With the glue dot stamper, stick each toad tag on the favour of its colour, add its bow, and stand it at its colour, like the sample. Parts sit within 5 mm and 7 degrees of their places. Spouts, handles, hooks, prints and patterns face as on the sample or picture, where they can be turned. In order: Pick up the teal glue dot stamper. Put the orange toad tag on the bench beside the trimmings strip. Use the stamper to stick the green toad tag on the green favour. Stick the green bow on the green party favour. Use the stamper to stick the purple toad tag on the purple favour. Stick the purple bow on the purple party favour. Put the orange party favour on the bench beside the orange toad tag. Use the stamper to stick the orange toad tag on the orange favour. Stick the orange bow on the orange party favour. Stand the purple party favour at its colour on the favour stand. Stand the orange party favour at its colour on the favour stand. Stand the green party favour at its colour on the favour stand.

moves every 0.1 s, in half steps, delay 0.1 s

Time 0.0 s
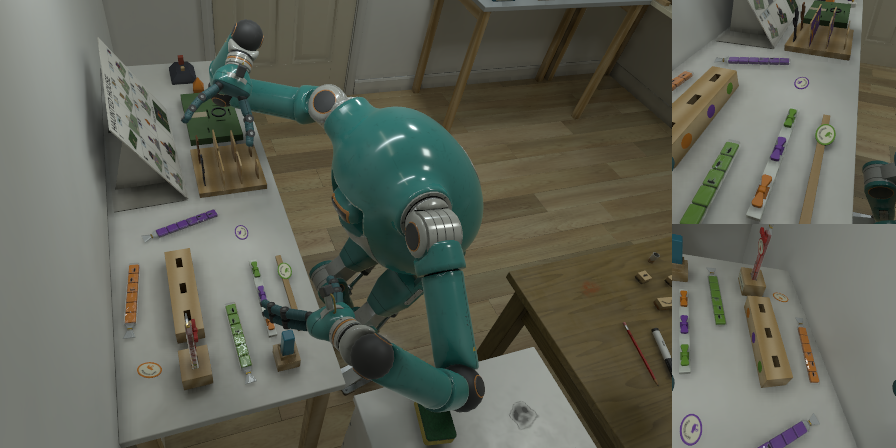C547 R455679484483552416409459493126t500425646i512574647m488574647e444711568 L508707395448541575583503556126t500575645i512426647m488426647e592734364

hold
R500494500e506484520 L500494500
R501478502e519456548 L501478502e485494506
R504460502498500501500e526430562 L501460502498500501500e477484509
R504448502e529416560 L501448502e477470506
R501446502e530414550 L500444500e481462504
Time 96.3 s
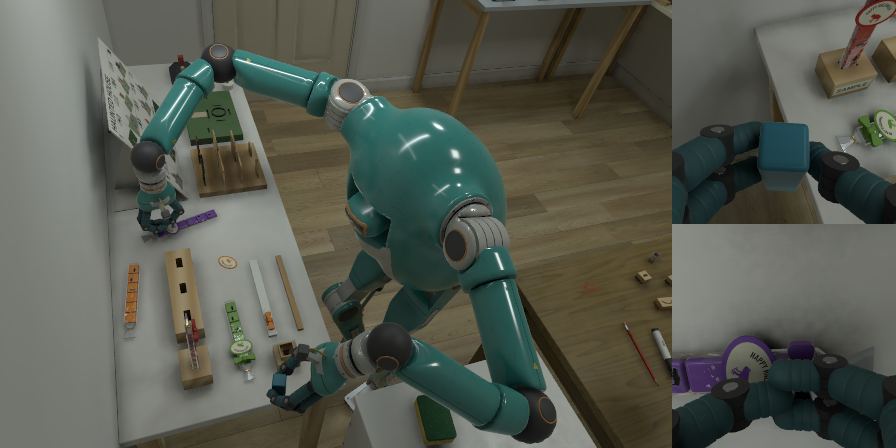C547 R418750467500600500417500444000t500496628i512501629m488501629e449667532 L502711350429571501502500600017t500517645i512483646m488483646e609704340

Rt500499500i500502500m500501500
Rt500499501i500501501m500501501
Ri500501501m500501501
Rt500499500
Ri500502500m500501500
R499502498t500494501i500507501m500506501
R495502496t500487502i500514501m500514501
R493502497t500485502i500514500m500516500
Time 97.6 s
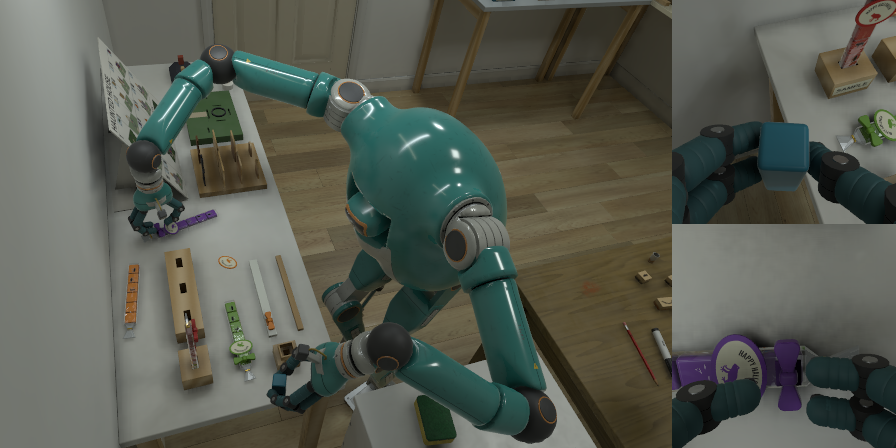C547 R417748466500600500417500444023t500479629i512520630m488520631e449668530 L502712350429571501502500600017t500517645i512483646m488483646e609704340

R500508500
R500514500
R500514500
R501512502e499498496
R508506504
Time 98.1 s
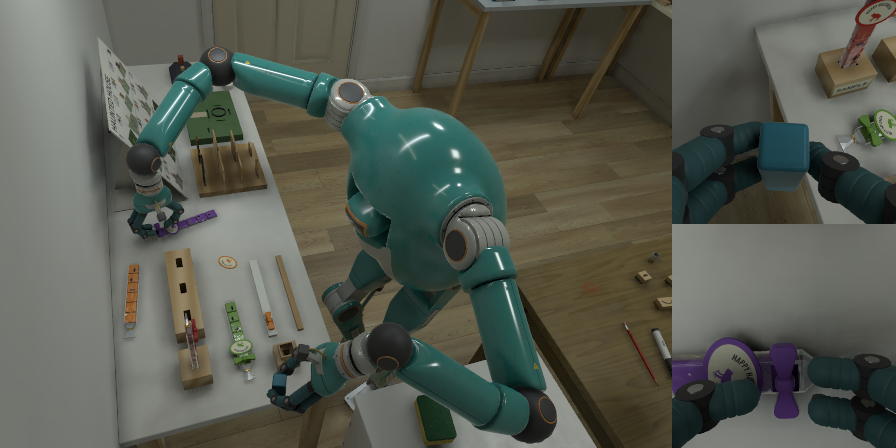C547 R416751466500600500417500444024t500479629i512520631m488520631e449669529 L502712350429571501502500600017t500517645i512483646m488483646e609704340

R513500508
R511500509
R506500505
hold
hold
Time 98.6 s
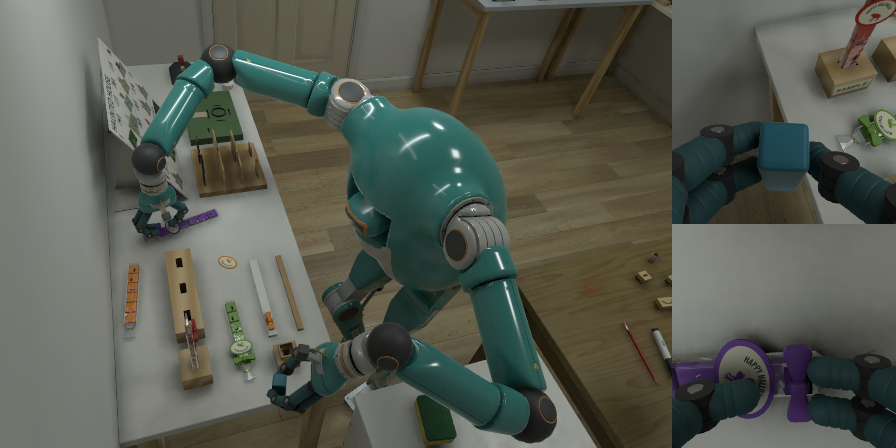C547 R418751468500600500417500444024t500479629i512520631m488520631e449668531 L502712350429571501502500600017t500517645i512483646m488483646e609704340

R498498497
R494494495
R491486494
R492484496
hold
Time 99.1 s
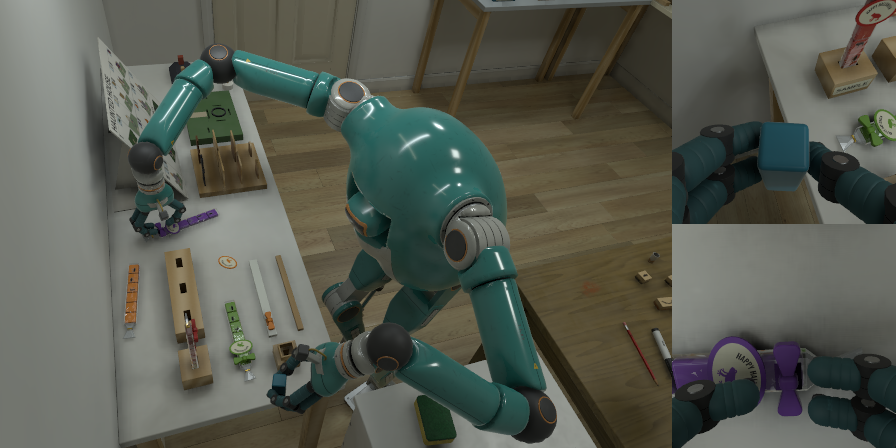C547 R417749467500600500417500444024t500479629i512520631m488520631e449667530 L502712350429571501502500600017t500517645i512483646m488483646e609704340

R499498498
hold
hold
R500492500
R500484500
R500480500
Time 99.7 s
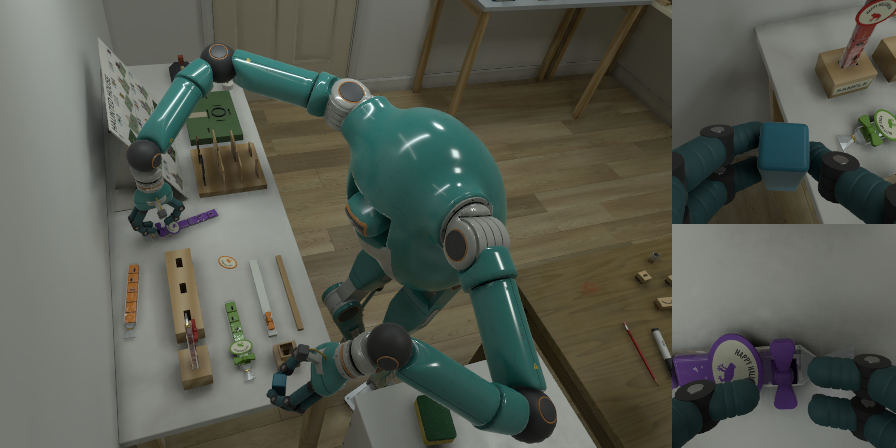C547 R417747466500600500417500444024t500479629i512520631m488520631e449667530 L502712350429571501502500600017t500517645i512483646m488483646e609704340

R501484502
R500490500
hold
Lm500525488
hold
hold
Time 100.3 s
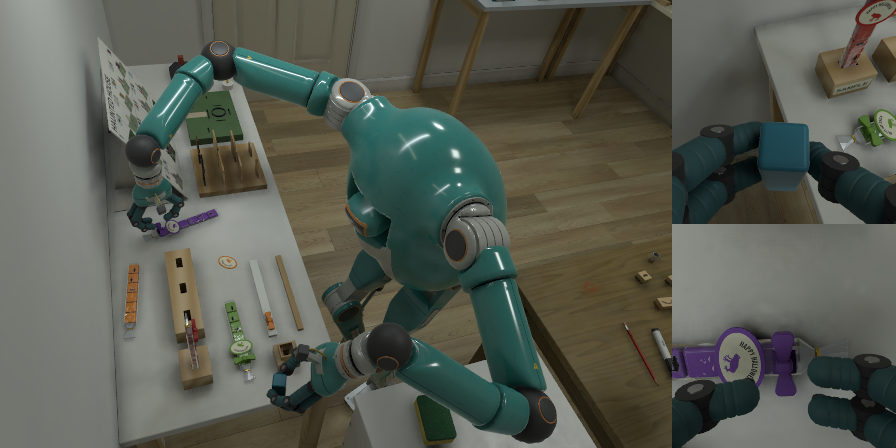C547 R417745466500600500417500444024t500479629i512520631m488520631e449665531 L502712350429571501502500600017t500517645i512483646m488483646e609704340

Rt500494506i500506506m500506506
Rt500478516i500522515m500523515
Rt500462518i500541517m500542517
Rt500458510i500546509m500546509
Rt500470502
Rt500481498i500517498m500516498
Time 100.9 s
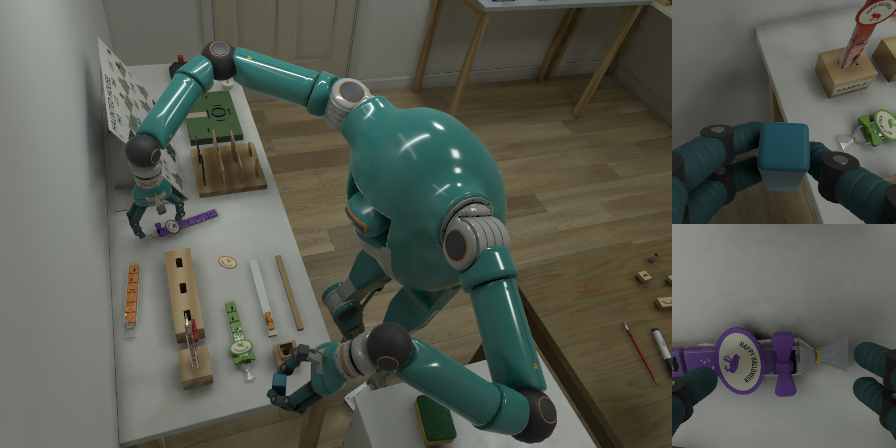C547 R417745466500600500417500444096t500444648i512557649m488558649e449665530 L502712350429571501502500600017t500517645i512483646m488483646e609704340

Rt500491498
hold
Rt500498498i500501499m500502499
Rt500500499i500494502m500495502
Rt500501500i500491503m500492503
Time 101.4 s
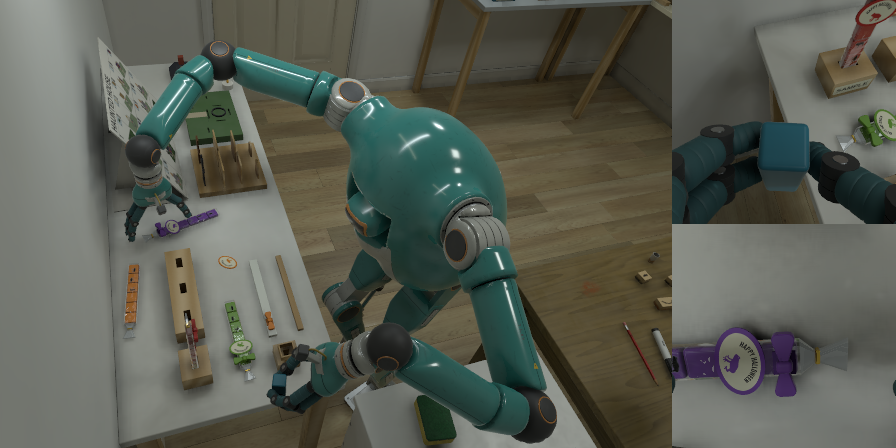C547 R417745466500600500417500444126t500426645i512574646m488574647e449665530 L502712350429571501502500600017t500517645i512483646m488483646e609704340

Rt500503501i500491503
Ri500491503
Ri500491502m500497500
Ri500491502m500498500
Rt500502500i500491502m500498500
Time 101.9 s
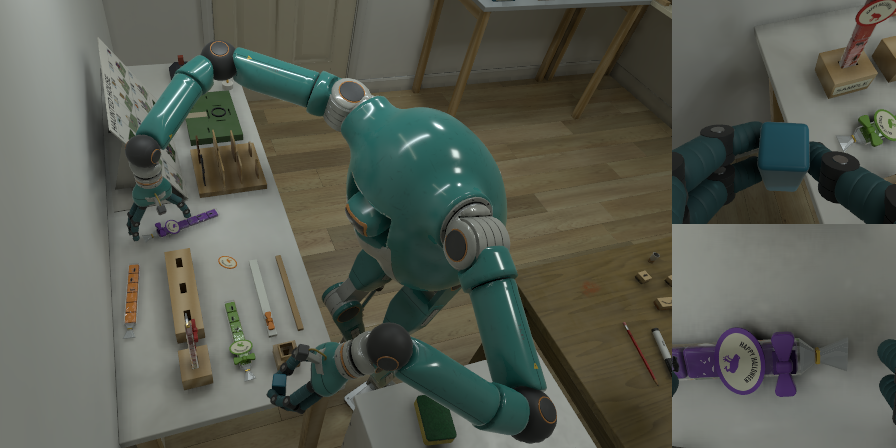C547 R417745466500600500417500444119t500428646i512562650m488566649e449665530 L502712350429571501502500600017t500517645i512483646m488483646e609704340

Ri500491501m500497500
Rt500502500i500491501
Rt500504501i500491501m500497500
Rt500504501i500491501m500496500
Rt500504501i500491500
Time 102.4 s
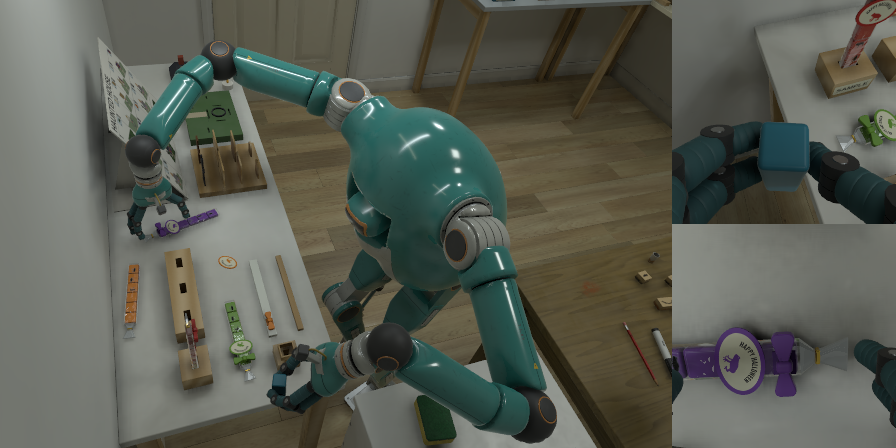C547 R417745466500600500417500444107t500431646i512549652m488562649e449665530 L502712350429571501502500600017t500517645i512483646m488483646e609704340

Rt500504500i500491500m500496500
R500496493497508502500t500503500i500491500m500496500
R501492484493518505500t500503500i500491499m500496500
R503486476487530506500t500504500i500491499m500496500
R503484469483538507500t500504500i500491499m500496500
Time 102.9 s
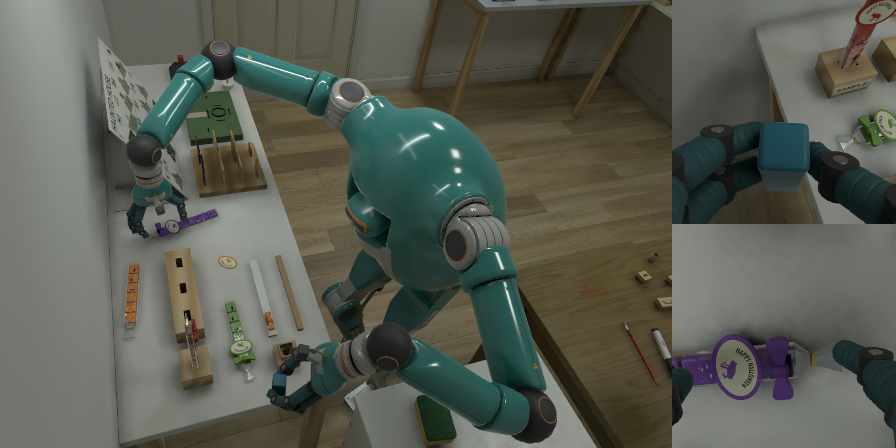C547 R417744465499600497414498450092t500437647i512536652m488556649e449665531 L502712350429571501502500600017t500517645i512483646m488483646e609704340

R502482464480544509500t500504501i500491499
R504480463481546511500t500504501i500491499m500497500
R504480463481546511500t500505500i500491498m500497499e503484501
R504482461480546509500i500492498
R504486461480546509500t500503499i500492498m500497499
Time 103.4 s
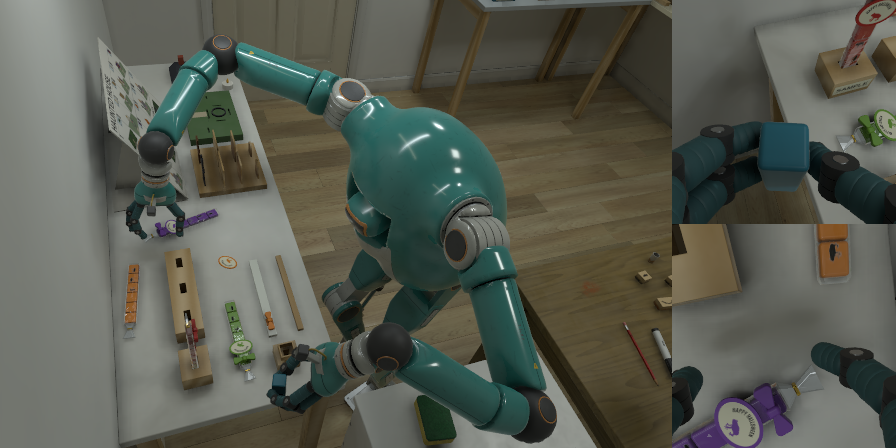C547 R417739455486598483402484488077t500443648i512523650m488551649e450662533 L502712350429571501502500600017t500517645i512483646m488483646e609704340

R504486461480546509500t500504500i500492498m500497500
R504490461480546509500t500505499i500492497m500496499
R504492461478548510500t500505499i500492497
R503494462478548510500t500504499i500492497m500497499
R504496461480546509500t500505499i500492497m500497499
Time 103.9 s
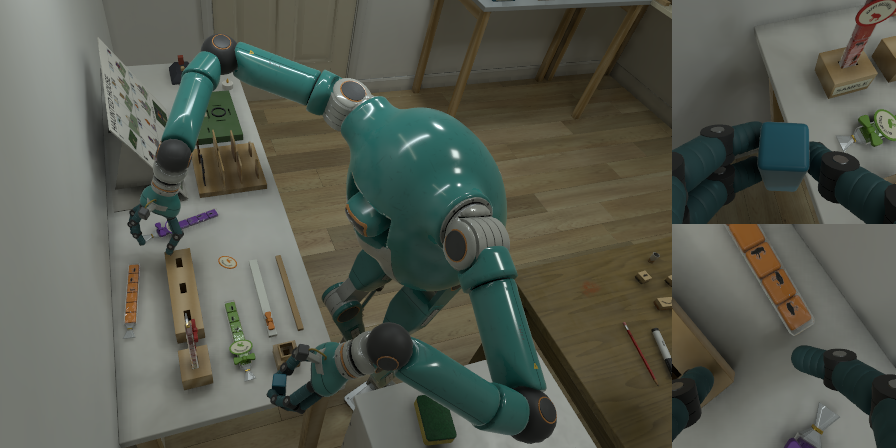C547 R418735444468591474409478534062t500450646i512512647m488546648e450661530 L502712350429571501502500600017t500517645i512483646m488483646e609704340

R504500461481546511500i500492496m500497499
R503502459481548511500i500492496m500497499e494508456
R503504459480548509500i500493496e495508447
R504504461480546509500i500493496
R503506462480544509500i500493496
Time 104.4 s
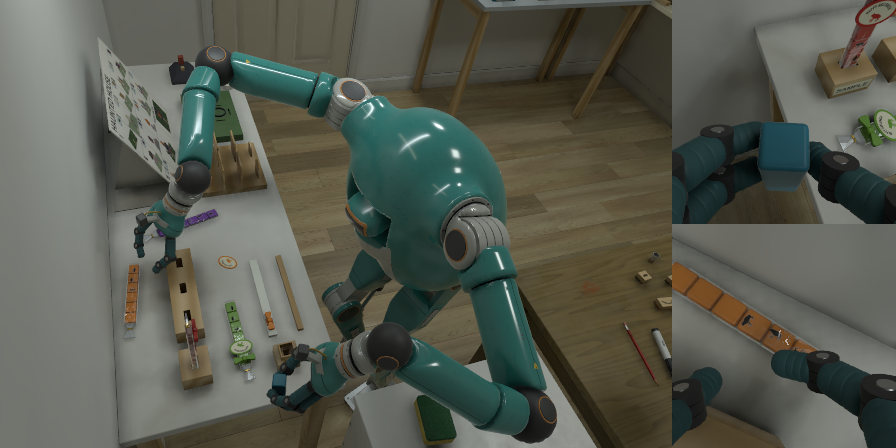C547 R419735433449583476434481573049t500454645i512500642m488542647e448663519 L502712350429571501502500600017t500517645i512483646m488483646e609704340

R502504464481542511500i500493496
R502502472486534507500i500493495
R502502479491522504500i500493495
R500500490495512503500i500493495
R501500497498504501500i500494495
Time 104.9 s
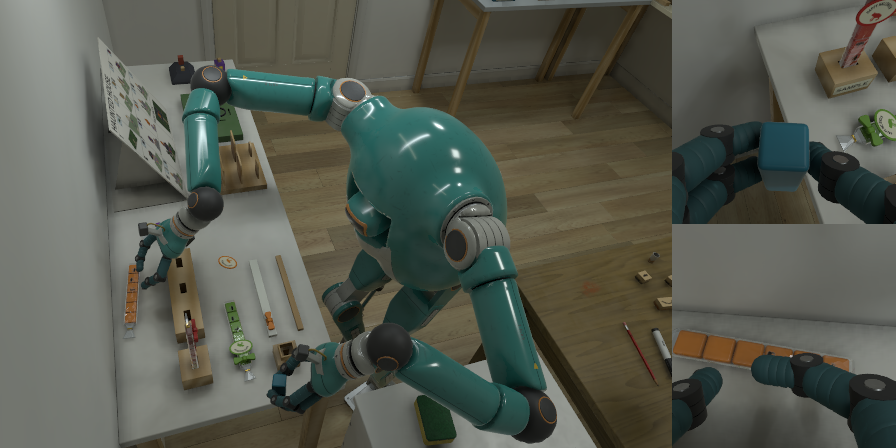C547 R419736425437576483462489592044t500455645i512490635m488541646e448668506 L502712350429571501502500600017t500517645i512483646m488483646e609704340

Ri500494495
Ri500495495
R496502501
R483510500500502500500i500498497
R466520497500504500500i500498497
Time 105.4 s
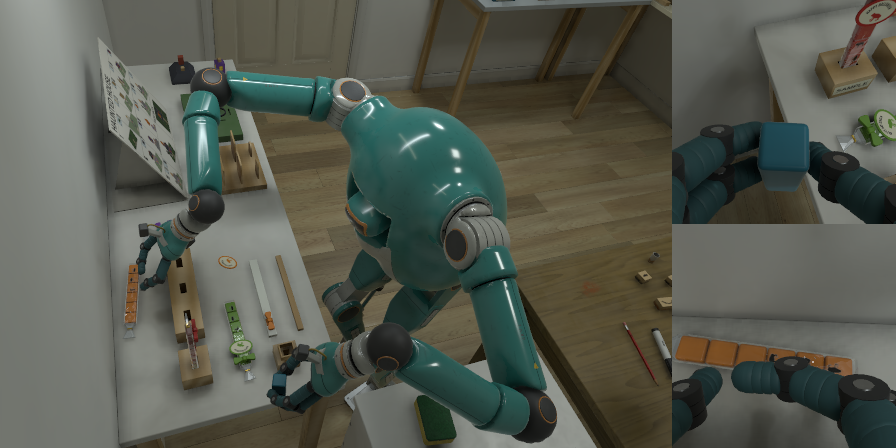C547 R419736425436575484464490593040t500455645i512483629m488541646e448669505 L502712350429571501502500600017t500517645i512483646m488483646e609704340

R445532492500506500500
R434540489498510501500i500499497
R447544490
R467540494498504501500i500499497
R484532499i500499497
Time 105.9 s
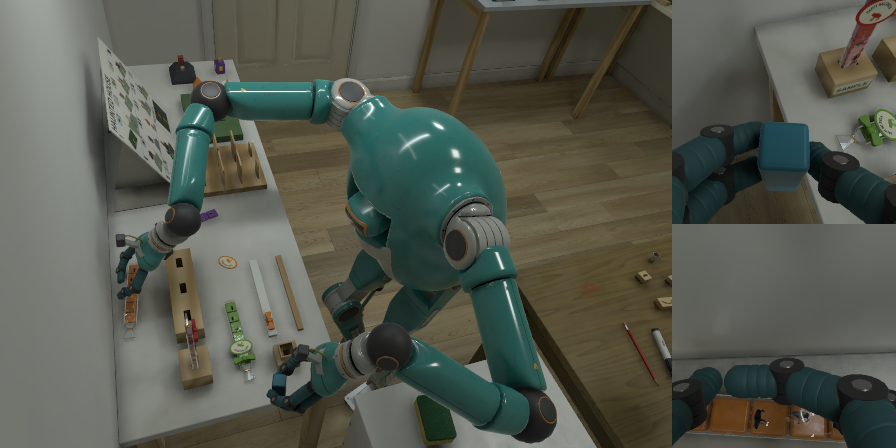C547 R406744423436575487470490595039t500455645i512480624m488541646e449675501 L502712350430571501502500600017t500517645i512483646m488483646e609704340

R497526499
R508514502500496500500i500499497
R515504504499492498500i500499497
R522500507499488498500e496488519
R525500507500486500500t500501500i500499497
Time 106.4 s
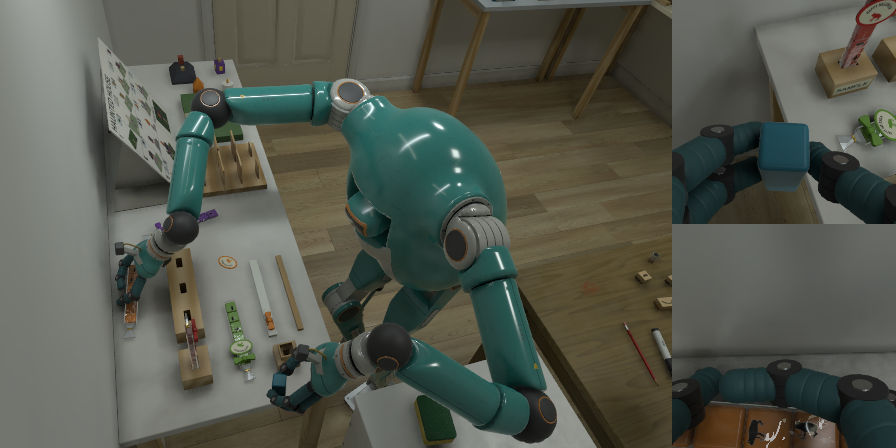C547 R405750423436575486468491594038t500455645i512479620m488541646e448679501 L502712350429571501502500600017t500517645i512483646m488483646e609704340

R521500505500488500500t500503499i500499497
R517502503500490500500
R511500502i500500497
R504498502t500501499
R494486499i500500497
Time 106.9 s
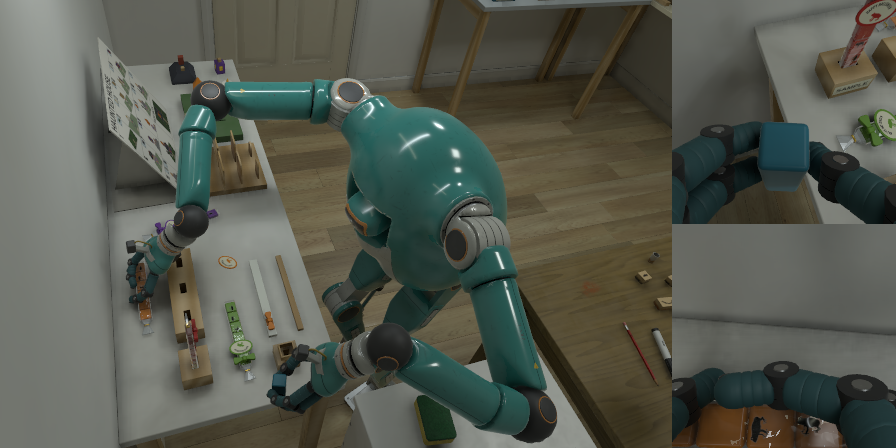C547 R410750424437575480459491591035t500458644i512478616m488541646e448677505 L502712350429571501502500600017t500517645i512483646m488483646e609704340

R491472497t500501499i500499497
R495464496t500501499i500499497
R500466500i500499497
R503480501
Rt500501499i500500497
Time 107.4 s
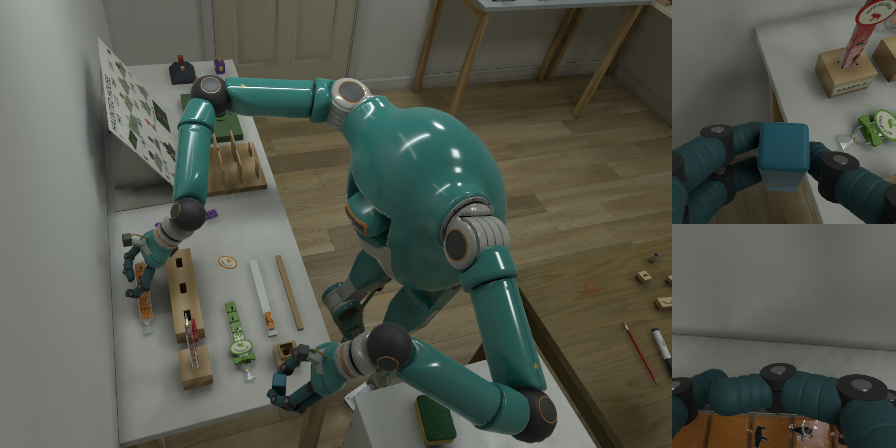C547 R409744424437575480459491591033t500459643i512477612m488541646e448673506 L502712350429571501502500600017t500517645i512483646m488483646e609704340

Rt500500499
hold
R500498500502498499500t500487503i500518521m500496500
R501492502503492498500t500485503i500549537m500488500
R503484501507484495500t500488503i500547534m500488500
R506476498512474492500t500493501m500489500
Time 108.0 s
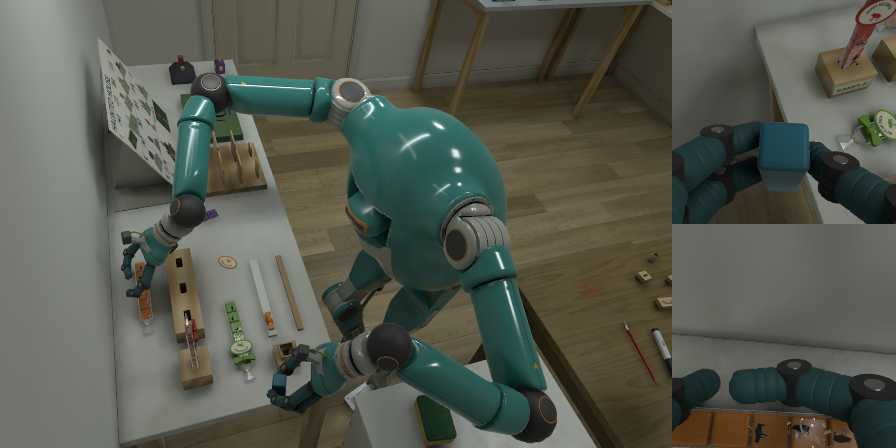C547 R410742424439576479457490590047t500450644i512491628m488538647e448672506 L502712350429571501502500600017t500517645i512483646m488483646e609704340

R509470499518464490500m500495500
R513472501521460488500t500499499m500496500
R521482502521458488500t500509499i500502500
R527490503520458486500t500516500
R529496504520456486500t500517500
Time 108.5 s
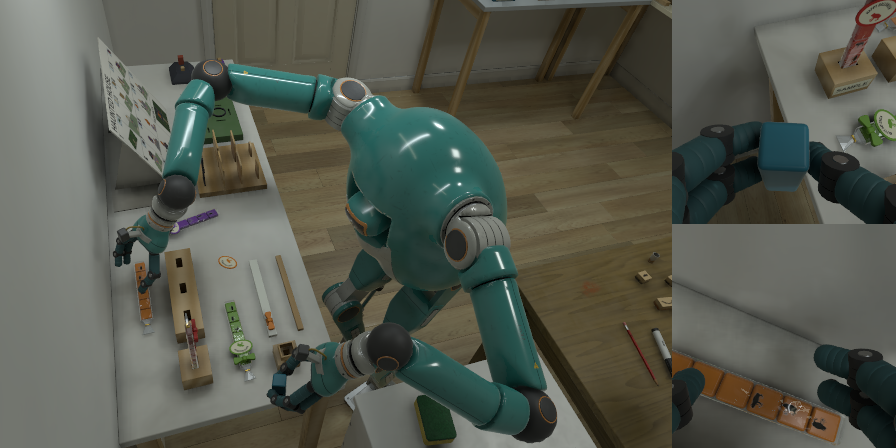C547 R413736424453585474430482569064t500445645i512526647m488527647e448666510 L502712350429571501502500600017t500517645i512483646m488483646e609704340

R527496503521456488500t500513500
R524498503523458487500t500512500e503486491
R519500499523458487500t500512500
R512502496521456488500t500502499i500498499m500497499
R504506495521456488500t500503500i500501500m500500501
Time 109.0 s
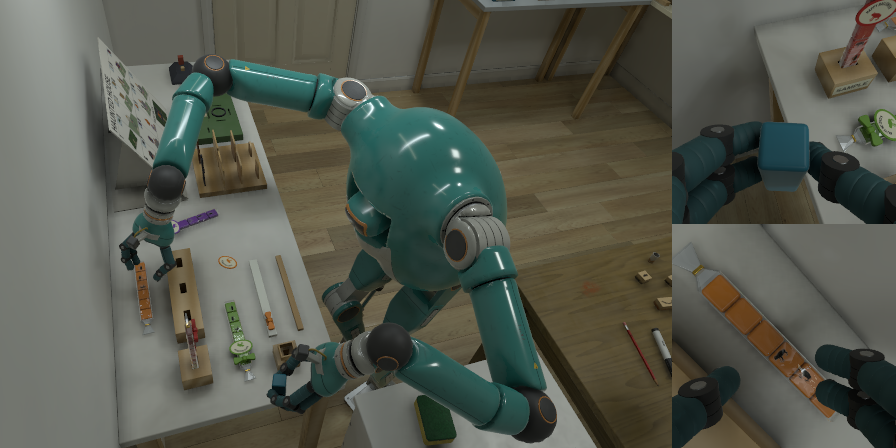C547 R420735424474594477407482533042t500467646i512526647m488526647e449663509 L502712350429571501502500600017t500517645i512483646m488483646e609704340

R497508492521456488500t500502500i500499500m500499500
R492510488521456488500t500508499i500496499m500497499
R486512487521458488500t500501500i500499500m500500499
R484514487521460488500t500501500i500501500m500501500
R484512487519462489500
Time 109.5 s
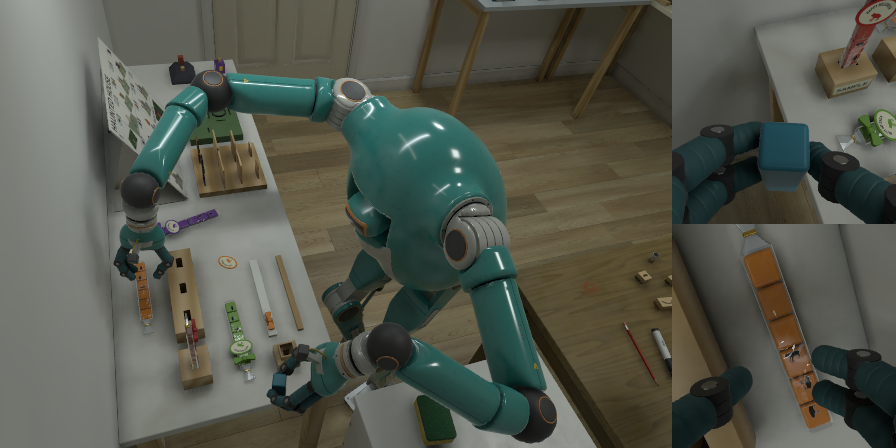C547 R420738422492599489401491491034t500473645i512524646m488524646e450668498 L502712350429571501502500600017t500517645i512483646m488483646e609704340

R488508489514470493500m500502501
R491506494508478494500
hold
R497502499
R499500498501500502500
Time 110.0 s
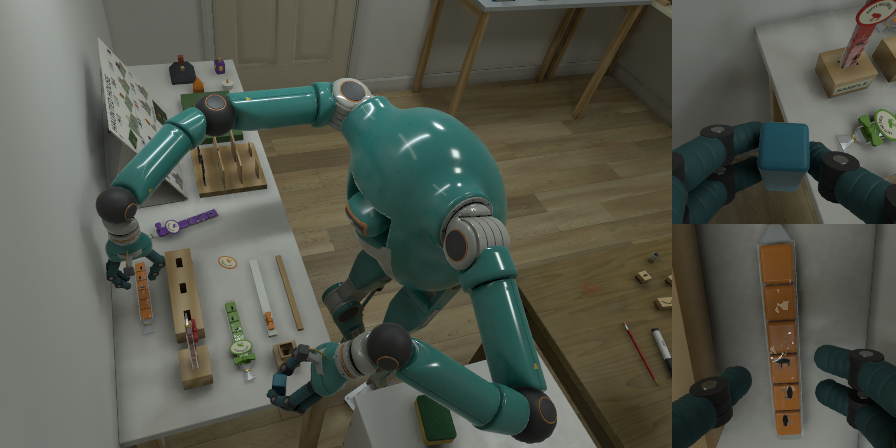C547 R417740420501600499406500467037t500472645i512526646m488526647e453672486 L502712350429571501502500600017t500517645i512483646m488483646e609704340

hold
hold
R499518503
R501538504500498500500
R501548504
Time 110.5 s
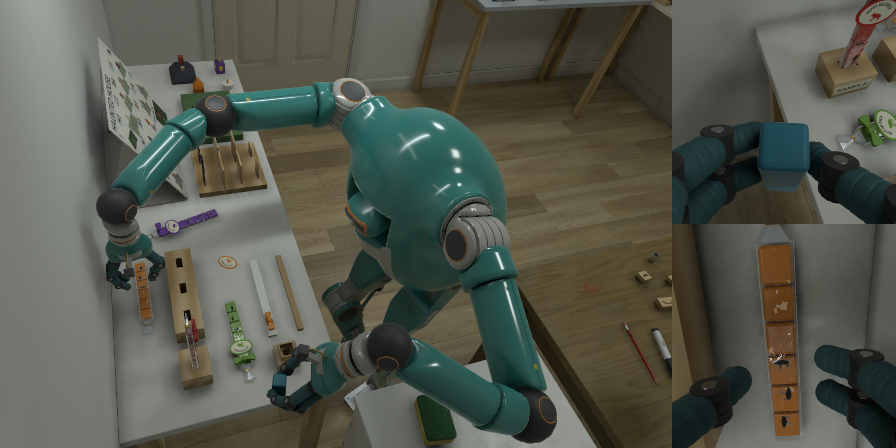C547 R417741420500600500406500467037t500472645i512526646m488526647e453673485 L502712350429571501502500600017t500517645i512483646m488483646e609704340

R499544503500498500500
R501536502
R503524501
R502512499
hold
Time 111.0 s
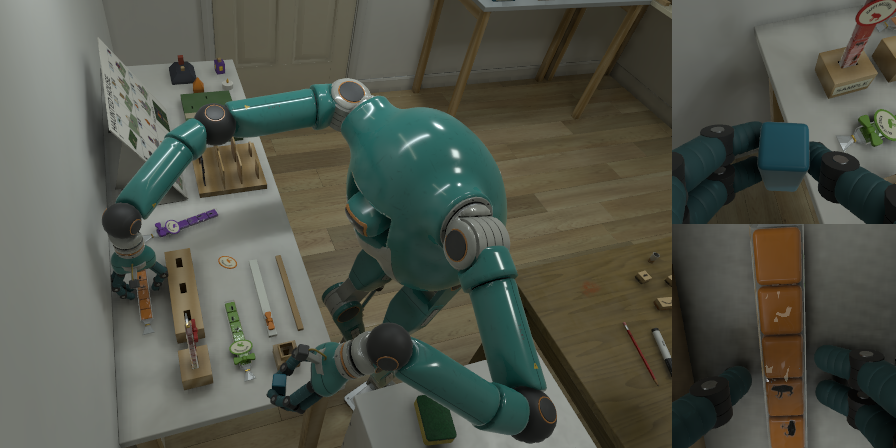C547 R417751421500600500406500466037t500472645i512526646m488526647e453679485 L502712350429571501502500600017t500517645i512483646m488483646e609704340

hold
Rt500504500i500497500m500496500
R500502500i500496500
Rt500505500m500495500
Rt500504500i500496500m500495500
R503502501t500504500i500496500
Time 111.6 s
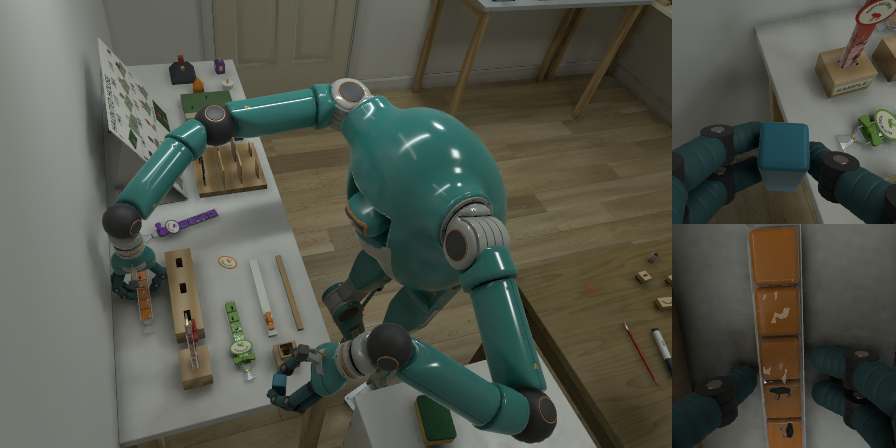C547 R417751421500600500406500466030t500476645i512523646m488523646e453679485 L502712350429571501502500600017t500517645i512483646m488483646e609704340

Rt500504500m500496500
Rt500504500i500496500m500496500
Rt500499500i500501500m500495500
Rt500502499i500499500m500499500
Rt500507498i500496499m500496499
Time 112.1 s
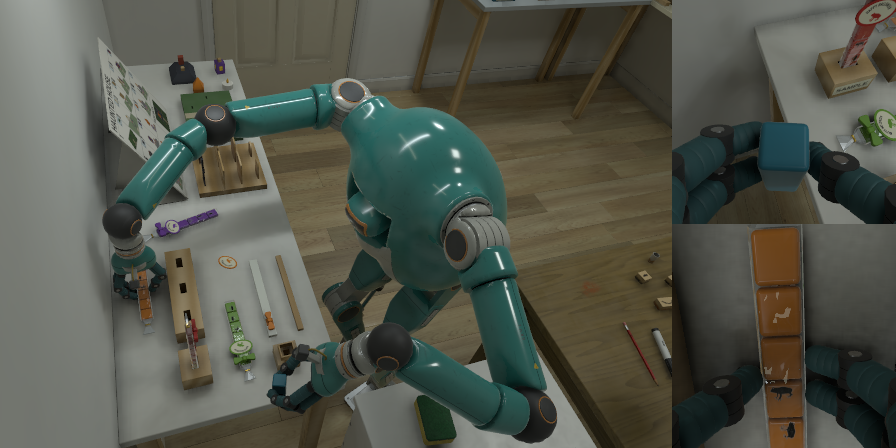C547 R417751421500600500406500466024t500479646i512520646m488520647e453679485 L502712350429571501502500600017t500517645i512483646m488483646e609704340

Rt500512496i500493498m500494498
R500492500i500492497m500493497
R502478503t500511496m500492497
R511454509500510500500i500491498
R523438518500522500500i500492498
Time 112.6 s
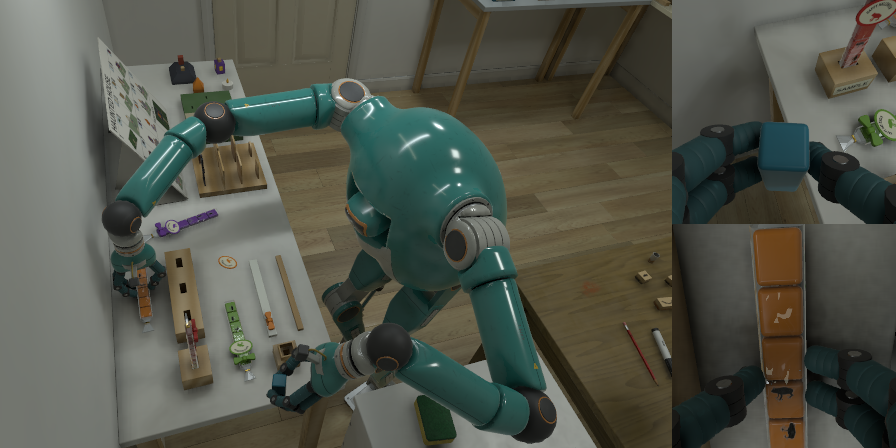C547 R418748422500600500406500467021t500481645i512519646m488519646e453677486 L502712350429571501502500600017t500517645i512483646m488483646e609704340

R540428533500538500500
R557432548500552500500e486436575
R573450559500564500500e491438582
R582470565500574500500
R585488570502578499500
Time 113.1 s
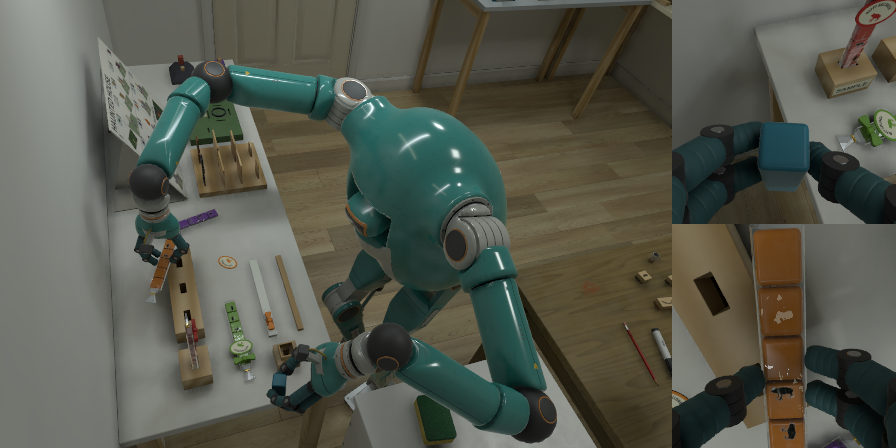C547 R432733433499600500401499511021t500481645i512519646m488519646e450663503 L502712350429571501502500600017t500517645i512483646m488483646e609704340

R586498572502580499500
R586500572502580499500
R587500569500580500500
R587506569500578500500e511480558
R584512568502578499500e511484551
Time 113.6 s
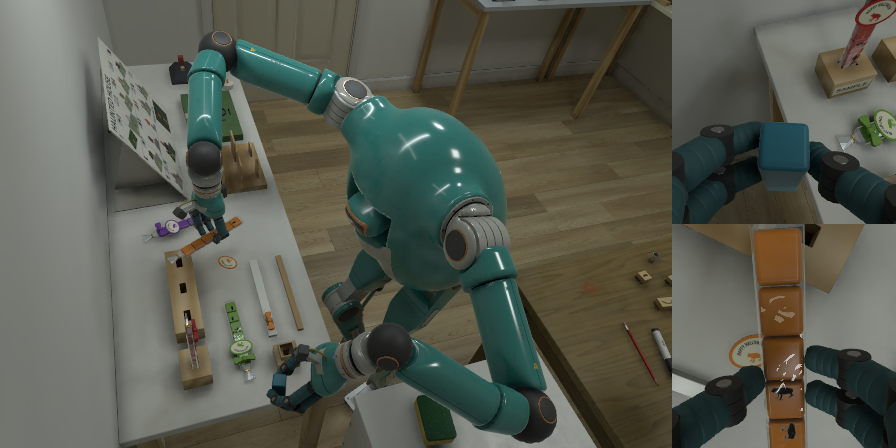C547 R455732452499600500433500575021t500481645i512519646m488519646e451655522 L502712350429571501502500600017t500517645i512483646m488483646e609704340

R579532565501574497500e509494538
R571552558499566498500e504508527
R558562545502552499500e495522511
R543560534502540499500
R525550519500524500500
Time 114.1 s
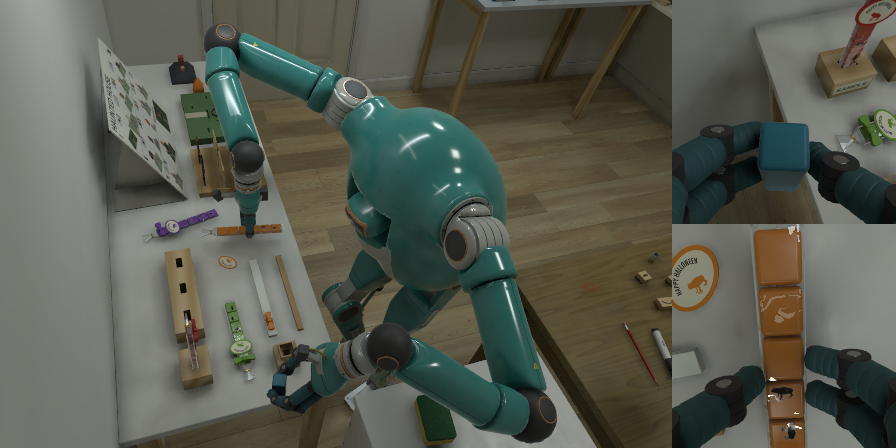C547 R474743466500600500486500599021t500481645i512519646m488519646e452655532 L502712350429571501502500600017t500517645i512483646m488483646e609704340

R510536508
R501526502
R500522500
R500512500
R500504500
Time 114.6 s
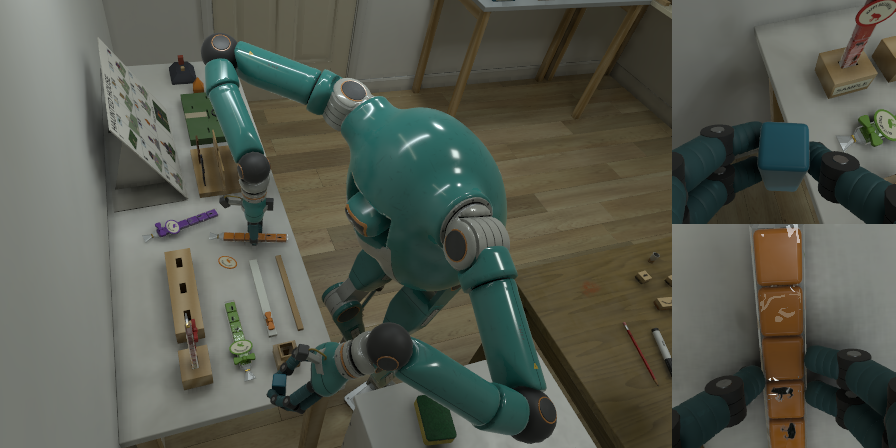C547 R476752468500600500493500600021t500481645i512519646m488519646e450661531 L502712350429571501502500600017t500517645i512483646m488483646e609704340

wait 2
Rt500505499i500496499m500496499
R498500501t500499500i500499500m500499500
Rt500498500i500502500m500502500
Rt500497500i500503500m500503500
Rt500497500i500504500m500504500
Rt500492500i500509500m500508500
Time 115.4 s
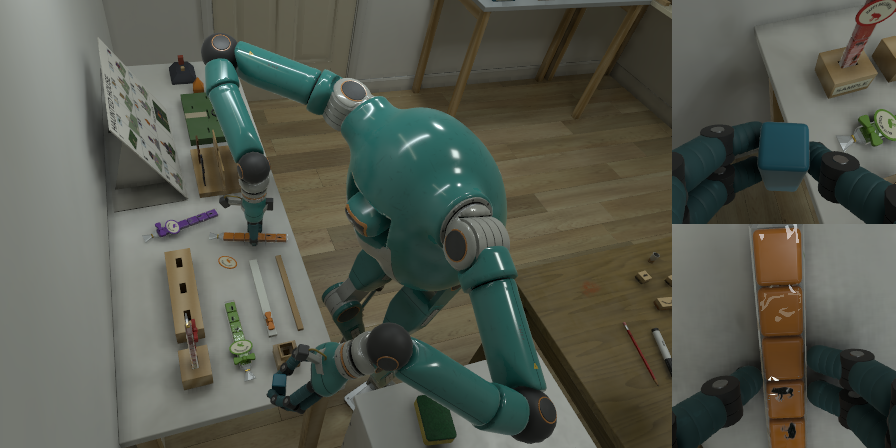C547 R476752468500600500493500600026t500479645i512521646m488522646e450661531 L502712350429571501502500600017t500517645i512483646m488483646e609704340

R500492500t500489500i500510500m500508500
R500484500t500489500i500510500
R500476500t500495500i500504500
R502472499t500500501i500499500
R501470497t500502500i500498500
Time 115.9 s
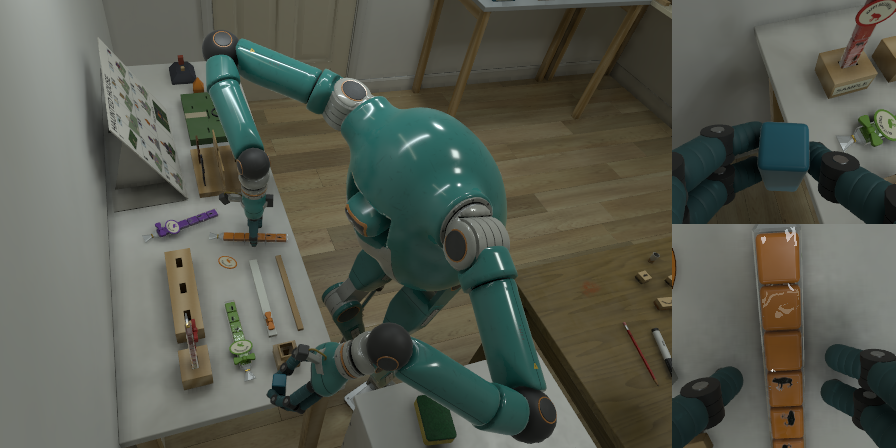C547 R476748468500600500493500600047t500467645i512532646m488530646e451659532 L502712350429571501502500600017t500517645i512483646m488483646e609704340

R500472500
hold
R500494500
hold
hold
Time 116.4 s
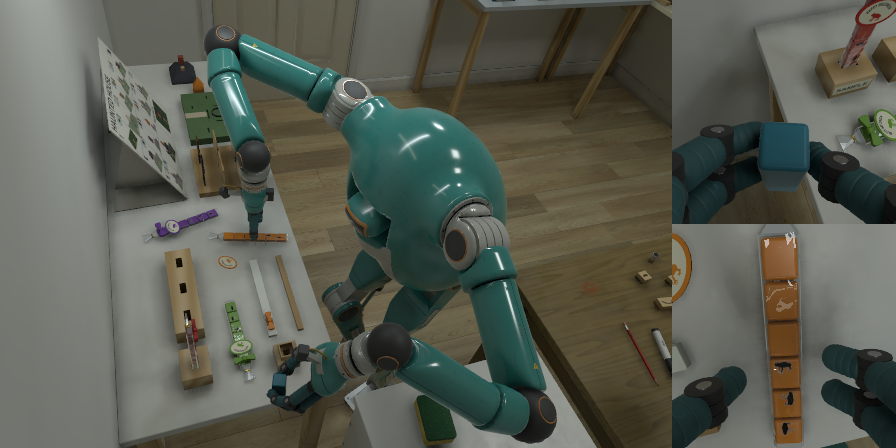C547 R476743468500600500492500600044t500469645i512530646m488530646e452657533 L502712350429571501502500600017t500517645i512483646m488483646e609704340

B499500500
B491498500
B479496500
B470495500
B472495500
B484497500
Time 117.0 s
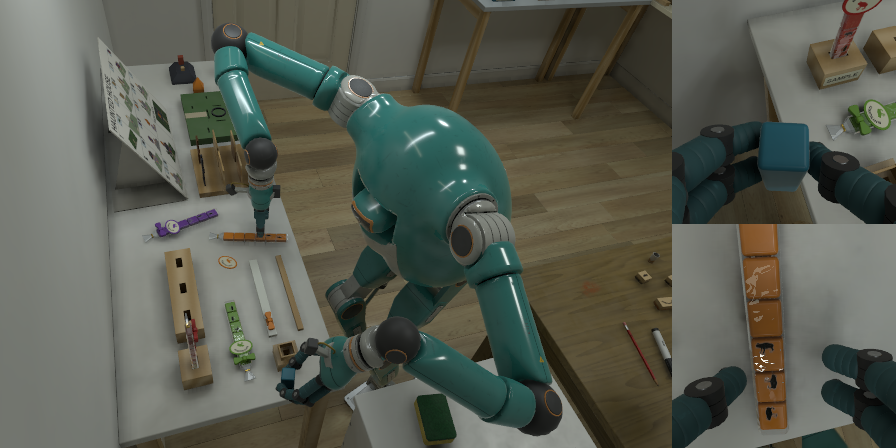C547 R482743473500600500493500600044t500469645i512530646m488530646e457657538 L507712355430571501502500600017t500517645i512483646m488483646e615704345

hold
hold
hold
hold
hold
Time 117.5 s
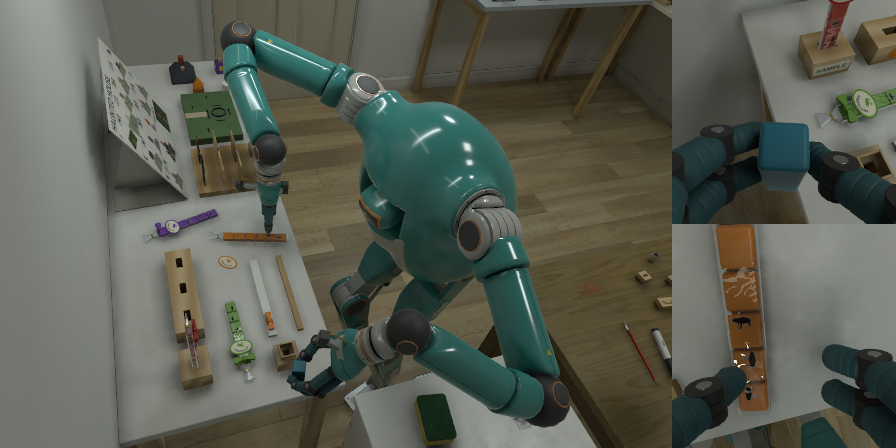C547 R485743476500600500493500600044t500469645i512530646m488530646e460657541 L510712357430571501502500600017t500517645i512483646m488483646e618704347

hold
hold
Rt500498501i500501501m500502501
Rt500488504i500511503m500511503
Rt500473504i500522503m500527503
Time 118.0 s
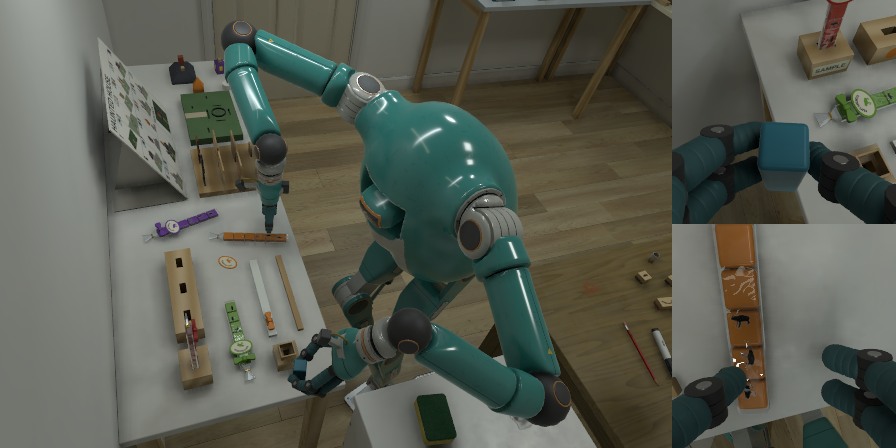C547 R485743476500600500493500600044t500469645i512530647m488530647e460657541 L510712358429571501502500600017t500517645i512483646m488483646e618704347

Rt500463500i500536500m500533501
Rt500467497i500534498m500530498
Rt500480496i500523496m500521496
Rt500491497i500511497m500512497
hold
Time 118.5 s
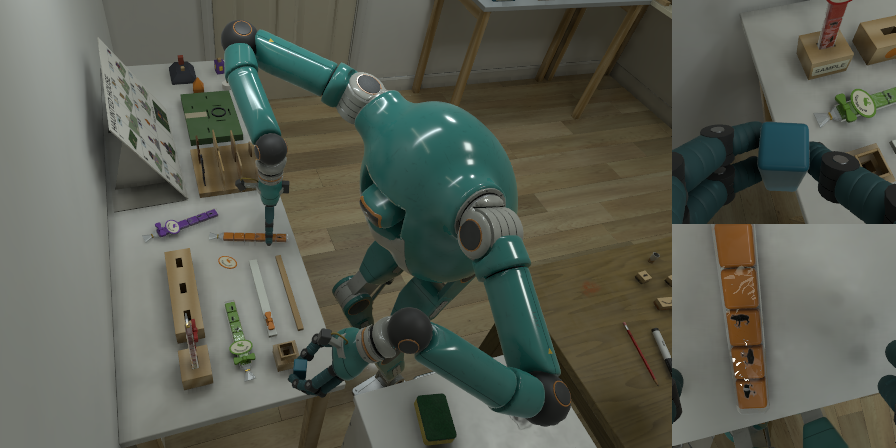C547 R485743476500600500493500600124t500428647i512570648m488568648e461657541 L510712358429571501502500600017t500517645i512483646m488483646e618704347

hold
R489500488500506500500t500508500i500492500m500492500
R479502473500514500500t500513500i500488500m500488500
R464502455500524500500t500512500i500488500m500488500
R451502439500532500500t500509500i500489500m500489500
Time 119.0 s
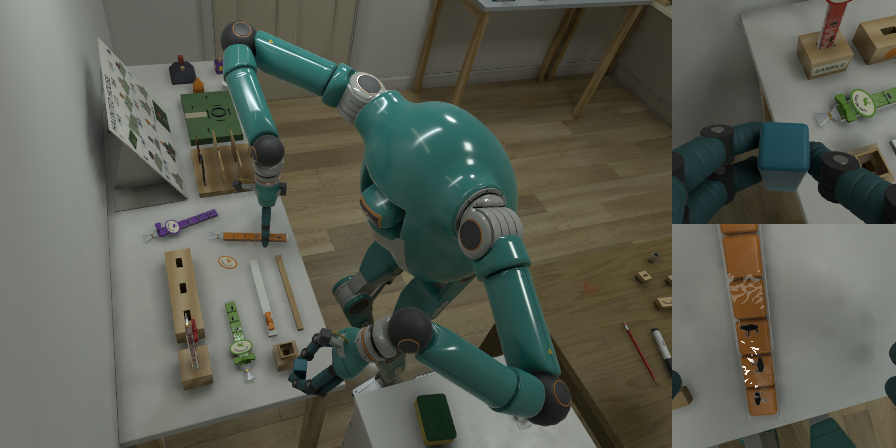C547 R483743473500600500498500600117t500432646i512567647m488566647e460657539 L510712358429571501502500600017t500517645i512483646m488483646e618704347

R442504431500536500500t500506500i500489500m500489500
R440504427500538500500t500505500i500488500m500489500e493506441
R441504429500538500500t500505500i500489500m500489500e497502439
R447502434500534500500t500507500i500488497m500489497e497510443
R461502451498526501500t500508500i500488492m500489493e499510460
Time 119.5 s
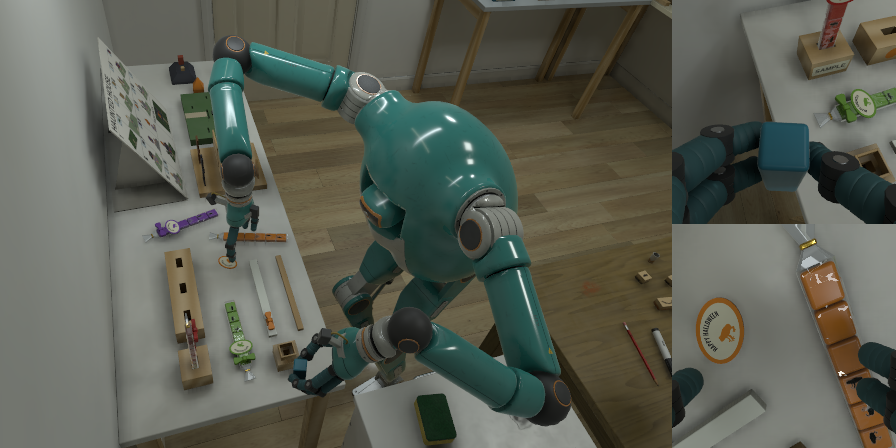C547 R468744455501600500530500595089t500444646i512550647m488550647e458659524 L510712358429571501502500600017t500517645i512483646m488483646e618704347

R474500469498516501500t500509500i500488487m500488487
R485500486499508503500t500509497i500489486m500488486
R497502495t500509494i500497493m500496493
Rt500509491i500497496m500497496
Rt500510488i500498499m500498499
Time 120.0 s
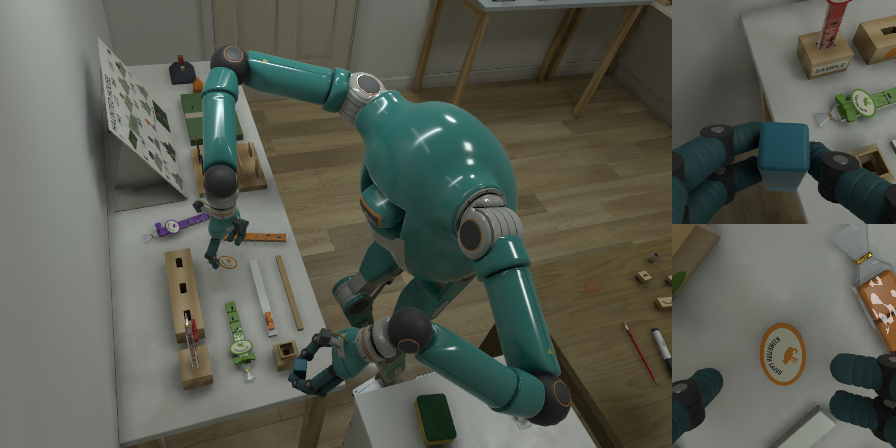C547 R462744448500600500543500590058t500457643i512532632m488532632e458661518 L510712358429571501502500600017t500517645i512483646m488483646e618704347

Rt500509493i500499499m500499499
Rt500503502i500497499m500497498
Rt500498500i500499499m500499499
Rt500501495
R500504500t500503493
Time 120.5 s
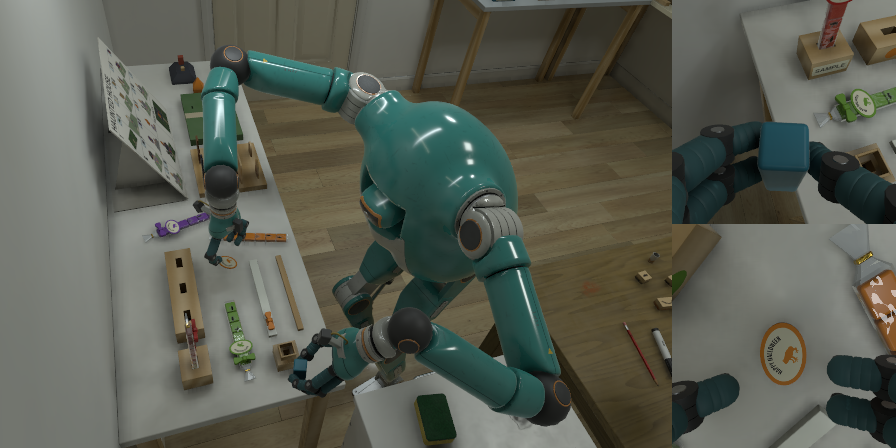C547 R462744448500600500543500590046t500466636i512530630m488530630e458660518 L510712358429571501502500600017t500517645i512483646m488483646e618704347

R500520500t500501499i500499500m500499500
R501538497t500502500i500497499m500497499
R501548497t500499500i500499500m500499500
R501546497t500503498i500498500m500498500
R500536500500502500500t500500499i500502501m500502501
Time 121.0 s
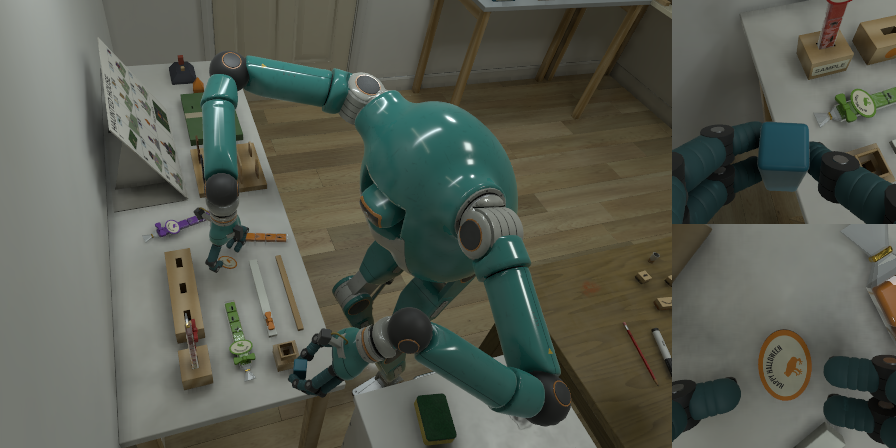C547 R462751447500600500543500590042t500468631i512528630m488528630e457664516 L510712358429571501502500600017t500517645i512483646m488483646e618704347

R501522502
R501512502
R501508502t500499500
Rm500502501
Ri500502501
Rt500505501i500496501m500496501 L498500504
